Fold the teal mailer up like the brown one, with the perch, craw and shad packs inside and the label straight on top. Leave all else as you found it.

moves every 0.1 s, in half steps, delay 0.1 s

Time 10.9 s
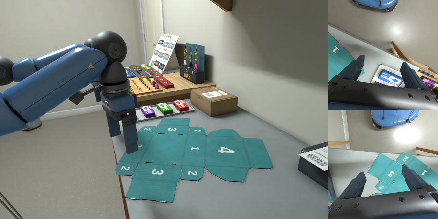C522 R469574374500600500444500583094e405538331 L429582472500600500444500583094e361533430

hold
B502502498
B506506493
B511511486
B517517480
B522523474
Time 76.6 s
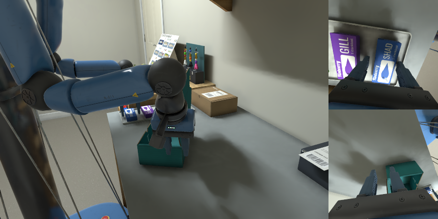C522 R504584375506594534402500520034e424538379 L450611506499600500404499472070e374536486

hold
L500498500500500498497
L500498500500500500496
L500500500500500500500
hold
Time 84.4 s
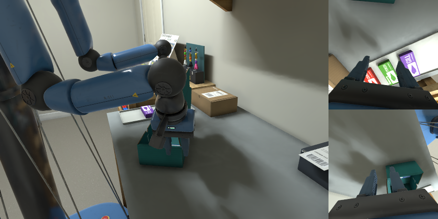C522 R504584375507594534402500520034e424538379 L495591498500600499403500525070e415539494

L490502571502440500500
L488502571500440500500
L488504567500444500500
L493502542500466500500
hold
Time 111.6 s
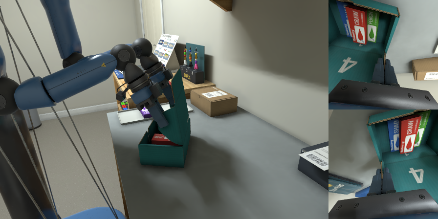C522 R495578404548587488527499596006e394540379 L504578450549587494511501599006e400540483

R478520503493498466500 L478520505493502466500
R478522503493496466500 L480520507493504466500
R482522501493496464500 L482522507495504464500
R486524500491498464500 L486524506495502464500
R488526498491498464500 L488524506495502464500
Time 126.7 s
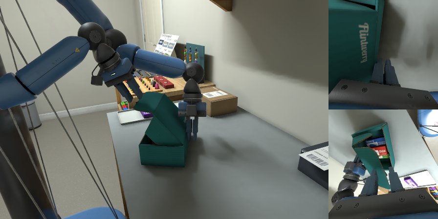C522 R472563427543588520410539522030e385540374 L517603421494594466598500481009e450520466

hold
hold
hold
hold
R510514500500502500500
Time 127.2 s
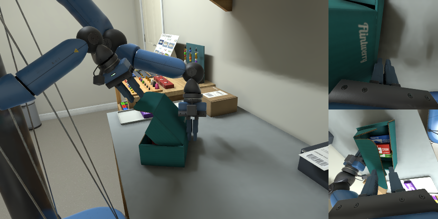C522 R472563429548586517413546516030e385540373 L517603421494594466598500481009e450520466

R518530499
R506542500498500494500
R490546502498500486500
R482548503497500482500
R484548500498500484500
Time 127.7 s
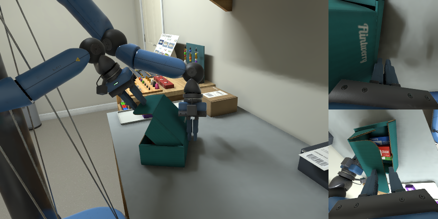C522 R474572430552584516415550516030e382540371 L518603422493594466598500481009e450520466

R488548500498500484500
R494544500498500484500
R502534500498500488500
R510524498498500492500
R514514498500500506500
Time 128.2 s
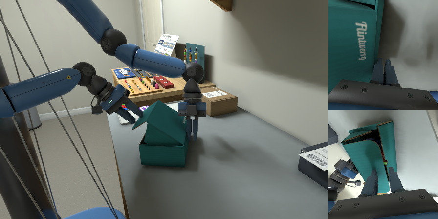C522 R471583430564575514423563515030e378539365 L517603421494594466598500481008e450520466

R514510498505502522500
R514504498507502532500
R514502498507500536500
R514498500507498538500
R514498500507498538500
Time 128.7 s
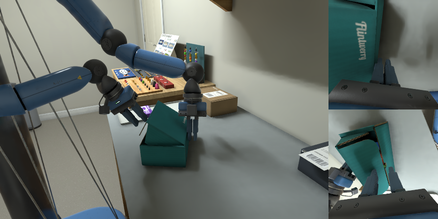C522 R474586429546587517411543518029e384540373 L518603421494594466598500481008e450520466

R506508500507500530500
R498520502505500520500
R492530502502500514500
R490532502502500512500
R494522502502498508500
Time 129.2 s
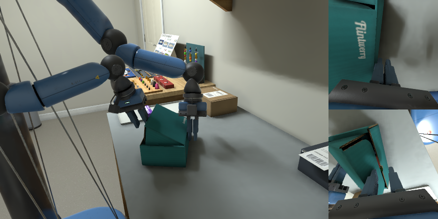C522 R474591429526594521404522519029e390540377 L518603421494594466598500481008e450520466

hold
hold
hold
R488496504 L504498500
R476488499500500498500 L510492500
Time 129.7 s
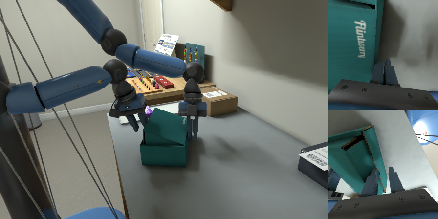C522 R473593429523595522404520519030e390540377 L518603421494594466598500481008e450520466

R477460467492500488500 L510460506500498500500
R488434432485500478510 L502430514500498498491
R505432412481502475500 L487422522504496494500
R525446405481504475500 L471428527506496490500
R551468406483504479500 L455438531508496488500
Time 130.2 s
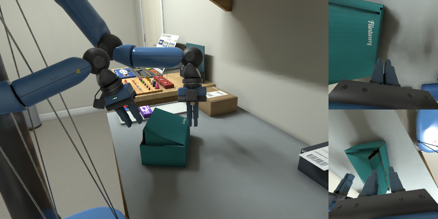C522 R472579412541591510409539516030e378539371 L517586426499595468599496484002e442527470

R571488408483506483500 L445448534510496486500
R579496407484508485500 L437462528510496486500
R579498405486506486500 L427474518510496490500
R577496406486506486500 L418488505512498494500
R571496412486508484500 L420498496512500498500
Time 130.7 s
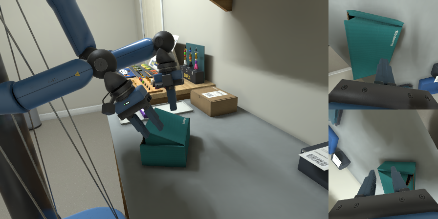C522 R492577387553585495417553515040e383540376 L498577432511597478598486486000e420537475

R544496445490504490500 L450502496
R515498480 L482502499
hold
hold
hold
